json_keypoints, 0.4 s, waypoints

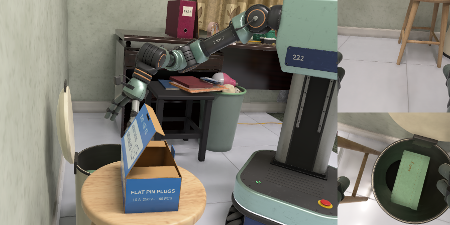R 517 -515 501, 41 -20 -89, -44 -90 0, 117, tips 0 -68 146, 12 66 147, -12 66 147. L 405 262 413, 71 -64 -29, -67 -74 -2, 126, tips 0 75 145, 12 -74 147, -12 -74 147. Camera 1233 45 838, -84 -45 -31, -50 86 9
{"right": {"points": [468.5, -490.6, 607.8, 547.6, -453.2, 500.8, 487.0, -576.2, 500.8], "thumb": [0.0, -68.1, 145.6], "index": [11.5, 66.1, 146.8], "middle": [-11.5, 66.3, 146.9]}, "left": {"points": [319.4, 338.7, 448.1, 356.1, 208.0, 411.9, 453.9, 316.4, 414.2], "thumb": [0.0, 75.2, 145.4], "index": [11.5, -74.1, 146.5], "middle": [-11.5, -74.1, 146.5]}}

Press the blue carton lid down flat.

{"right": {"points": [492.0, -447.6, 692.9, 557.7, -380.1, 591.8, 554.9, -517.3, 591.5], "thumb": [0.0, -68.0, 145.7], "index": [11.5, 66.3, 146.7], "middle": [-11.5, 66.4, 146.9]}, "left": {"points": [319.2, 338.7, 448.2, 355.9, 208.0, 412.0, 453.8, 316.4, 414.4]}}
